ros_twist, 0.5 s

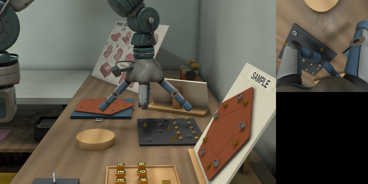R 511 -140 50, 2 -2 -100, 52 85 0, 17, tips 0 -17 126, 123 0 139, 0 19 127, -123 0 139. Base. Camera 81 -976 358, 42 87 -26, 90 -44 0

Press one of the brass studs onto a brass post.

twist: {linear: {x: 0.000, y: -0.005, z: -0.007}, angular: {x: -0.01, y: 0.00, z: 0.04}}
gripper: {position: 0.014}
thumb: {thumb_x: 0.000, thumb_y: 0.000, thumb_z: 0.002}
index: {index_x: 0.002, index_y: 0.000, index_z: -0.001}
middle: {middle_x: 0.000, middle_y: 0.002, middle_z: 0.003}
ring: {ring_x: -0.001, ring_y: 0.000, ring_z: -0.001}
cmd_vel: {linear: {x: 0.000, y: 0.000}, angular: {z: 0.000}}
